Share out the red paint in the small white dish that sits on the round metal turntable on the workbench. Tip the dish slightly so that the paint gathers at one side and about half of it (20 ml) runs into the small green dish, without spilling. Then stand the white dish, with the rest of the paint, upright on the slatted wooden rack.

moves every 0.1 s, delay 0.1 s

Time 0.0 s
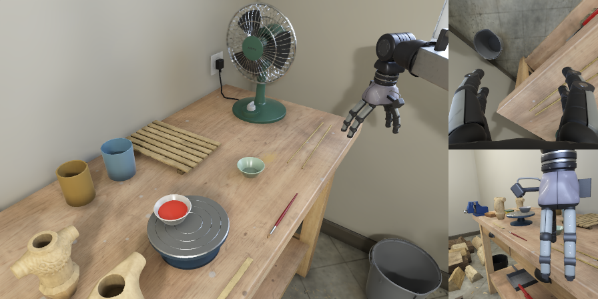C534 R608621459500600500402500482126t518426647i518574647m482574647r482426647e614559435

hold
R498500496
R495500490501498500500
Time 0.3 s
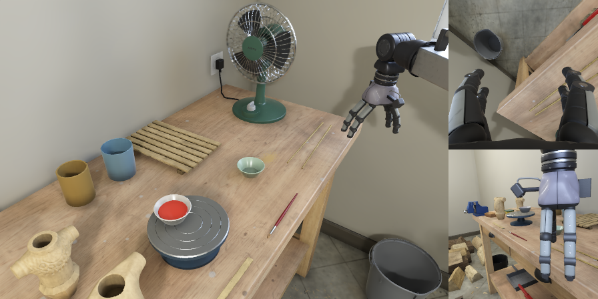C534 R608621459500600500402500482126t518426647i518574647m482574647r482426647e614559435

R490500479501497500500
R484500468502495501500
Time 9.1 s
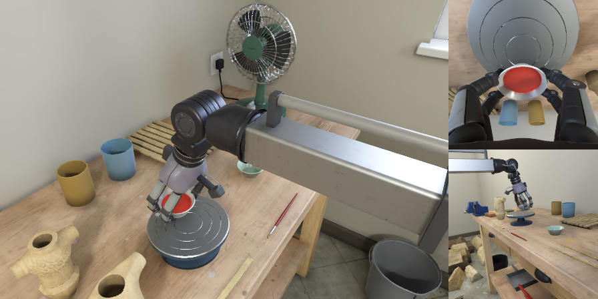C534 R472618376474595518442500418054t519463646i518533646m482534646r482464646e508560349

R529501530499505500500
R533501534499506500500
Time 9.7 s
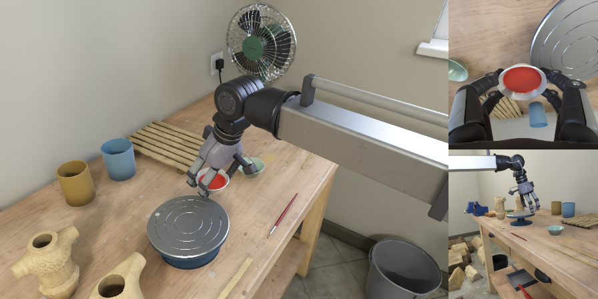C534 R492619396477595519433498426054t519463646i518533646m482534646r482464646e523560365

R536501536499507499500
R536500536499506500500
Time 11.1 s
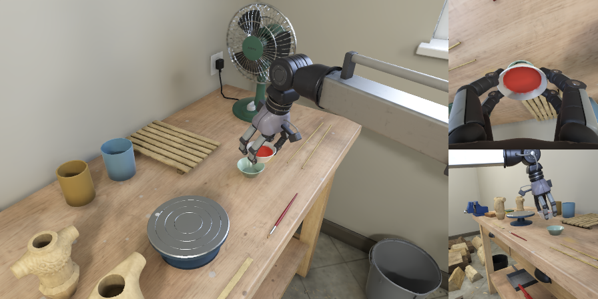C534 R521619426482596519421497439054t519463646i518533646m482534646r482464646e548560394

R497505502491500493500
R498504501489500492500
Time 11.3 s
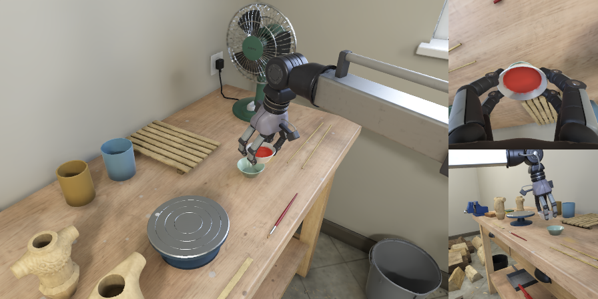C534 R521620426486598515420498439054t519463646i518533646m482534646r482464646e546560396

R499503501488500491500
R499502501487500490500
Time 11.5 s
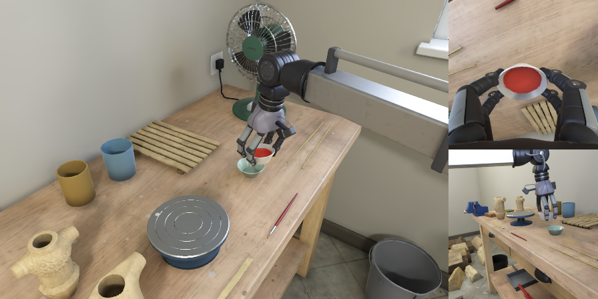C534 R521621426491599507420497440054t519463646i518533646m482534646r482464646e542560400

R499501502488500491500
R499499502490500492500
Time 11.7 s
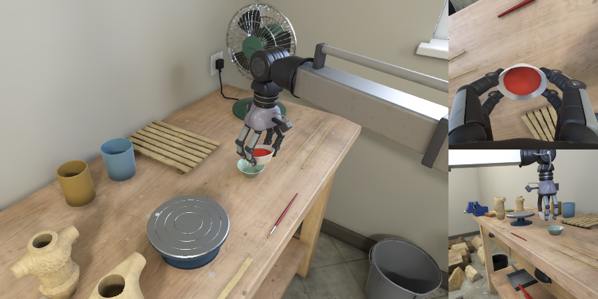C534 R521622426498600498420497440054t519463646i518533646m482534646r482464646e538560406

R499498501491500493500
R499497501492500494500
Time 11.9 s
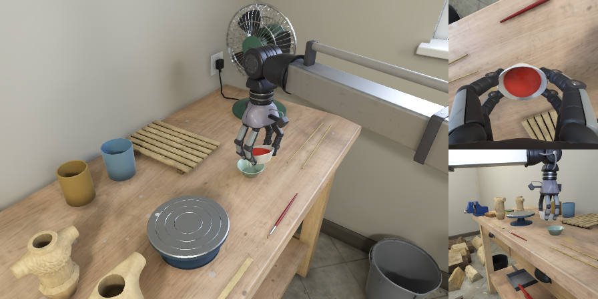C534 R521621426504600491420498440054t519463646i518533646m482534646r482464646e535560410

R499497501493500495500
R500497501494500496500
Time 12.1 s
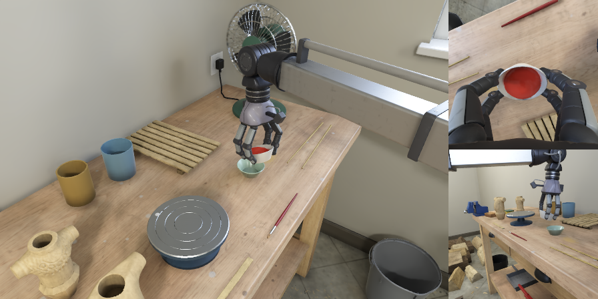C534 R521621426508599486420498440054t519463646i518533646m482534646r482464646e532560414

R499497500495500496500
R499497501496500496500
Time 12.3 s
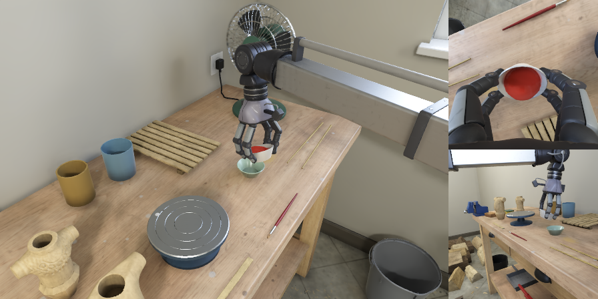C534 R521620426511598482420497440054t519463646i518533646m482534646r482464646e530560417

R499497501496500497500
R500497501496500497500
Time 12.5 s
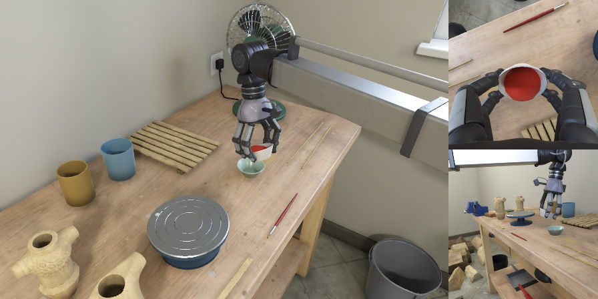C534 R521620426513597479420498440054t519463646i518533646m482534646r482464646e528560419

R500497501496500497500
R499497500496500497500
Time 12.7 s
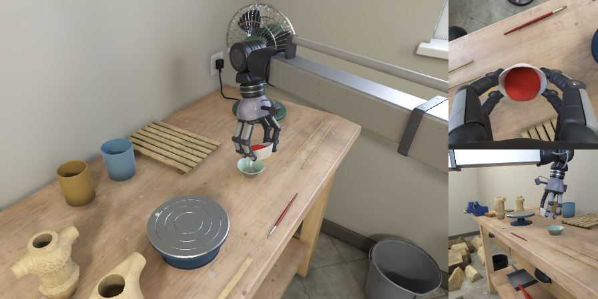C534 R521619426515596476420498441054t519463646i518533646m482534646r482464646e527560421

R499497501496500497500
R499497501496500497500
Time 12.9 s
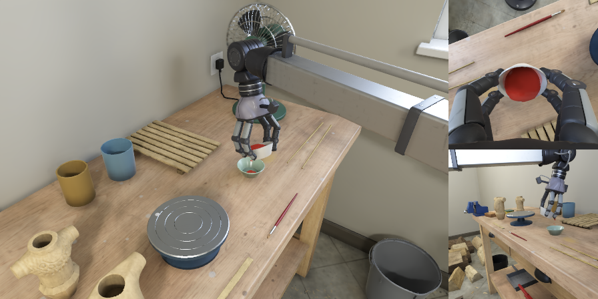C534 R521618426517595473420498441054t519463646i518533646m482534646r482464646e525560422

R500497501497500498500
R500497500497500498500
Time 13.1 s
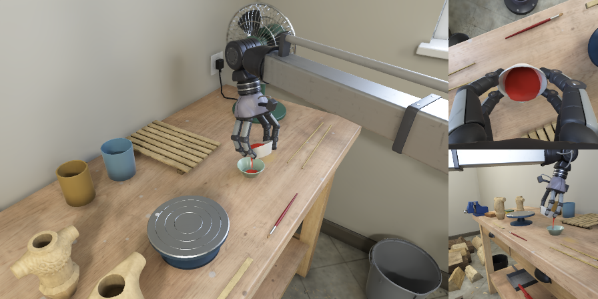C534 R520618426519594471420498441054t519463646i518533646m482534646r482464646e524560424

hold
R499498500498500499500
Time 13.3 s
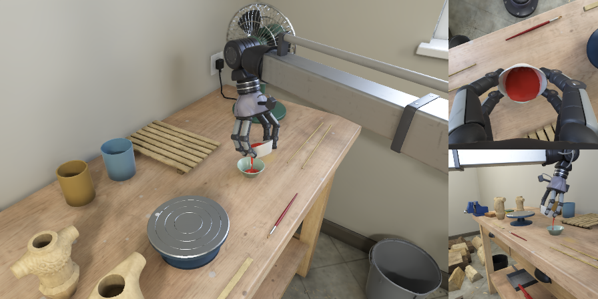C534 R521617426520593469420498441054t519463646i518533646m482534646r482464646e523560425

R499499500499500499500
hold
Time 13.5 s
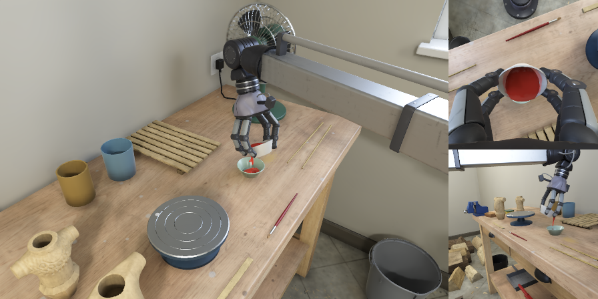C534 R520617426521592468419498441054t519463646i518533646m482534646r482464646e523560426

hold
hold
